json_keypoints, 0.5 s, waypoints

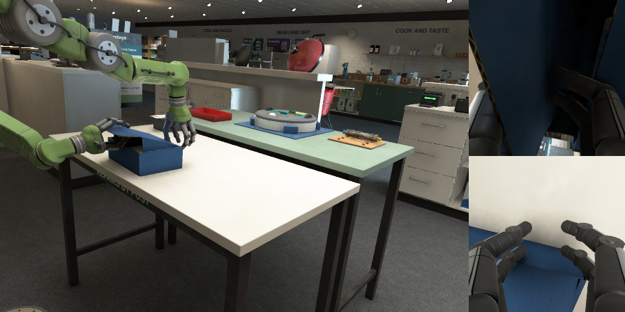R 675 -66 76, 17 8 -98, 21 -98 -4, 36, tips 18 -26 147, 18 26 147, -18 26 147, -18 -37 148. L 493 9 128, 98 0 19, 19 0 -98, 13, tips 18 12 144, 18 -17 147, -18 -18 147, -18 11 144. Base. Camera -57 -1027 389, 70 65 -28, 69 -72 7
{"right": {"points": [654.4, -75.4, 194.1, 669.0, -39.0, 77.4, 680.8, -93.3, 75.2], "thumb": [18.3, -25.7, 147.0], "index": [18.4, 25.9, 146.8], "middle": [-18.4, 26.2, 146.5], "ring": [-18.4, -36.7, 147.9]}, "left": {"points": [374.8, 9.2, 106.0, 495.7, 9.4, 112.2, 489.7, 9.4, 144.2], "thumb": [18.5, 11.8, 143.5], "index": [18.4, -16.7, 146.6], "middle": [-18.4, -17.6, 147.5], "ring": [-18.4, 11.0, 144.0]}, "base": [0.0, 0.0, 0.000]}

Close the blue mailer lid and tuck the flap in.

{"right": {"points": [650.9, -73.5, 189.6, 665.2, -37.9, 72.5, 677.2, -92.2, 70.7], "thumb": [18.3, -25.6, 146.9], "index": [18.4, 25.9, 146.7], "middle": [-18.4, 26.2, 146.8], "ring": [-18.4, -33.6, 147.8]}, "left": {"points": [372.6, 10.7, 142.9, 485.3, 10.9, 94.0, 495.4, 10.8, 145.8], "thumb": [18.5, 23.0, 146.4], "index": [18.4, -25.9, 146.7], "middle": [-18.4, -23.4, 146.5], "ring": [-18.4, 28.2, 147.1]}, "base": [0.1, 0.0, 0.000]}
